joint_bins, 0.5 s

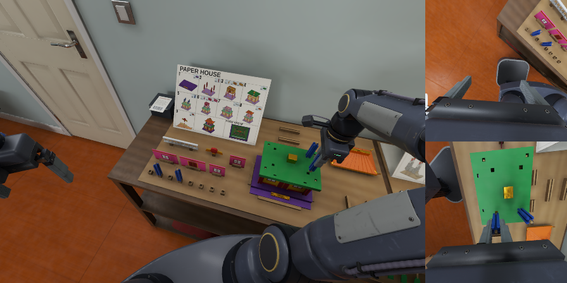R joints 19 -6 -18 113 -20 62 -85, 268 -437 221, 0 0 -100, 84 -55 0, 15. L joints -17 -8 -8 100 -21 91 9, 324 278 362, 0 0 -100, 0 -100 0, 110. Torso joints 478. Base. Camera 44 -22 726, 60 -18 -78, -29 -96 0

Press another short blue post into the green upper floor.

129 131 126 131 128 121 127 1 128 128 128 128 128 128 128 255 128 128 128 128
